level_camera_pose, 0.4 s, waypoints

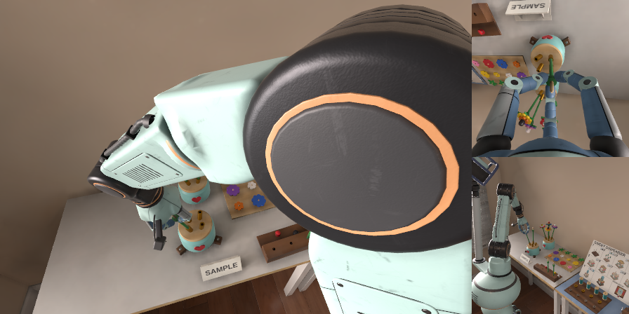R -153 515 287, 12 97 21, -96 6 29, 13, tips 0 -13 146, 14 8 146, -12 7 146. Base. Head -16 46. Camera 1533, 0 72 70, 100 0 0
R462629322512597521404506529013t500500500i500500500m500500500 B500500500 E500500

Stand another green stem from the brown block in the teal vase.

R461625321512597521404505529026t500488500i509505500m491505500
